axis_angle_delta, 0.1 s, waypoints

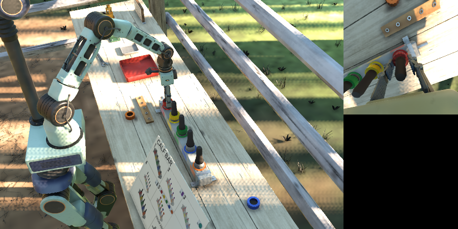R 504 261 100, 1 0 -100, 4 100 1, 47. Base. Camera 309 -1188 1268, 11 75 -65, 98 -19 -5

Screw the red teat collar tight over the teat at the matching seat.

position: -0.4 -0.1 0.0; rotation: 0.00 0.02 -1.00 27.5; gripper: 4.1
base: 0.0 0.0 0.0
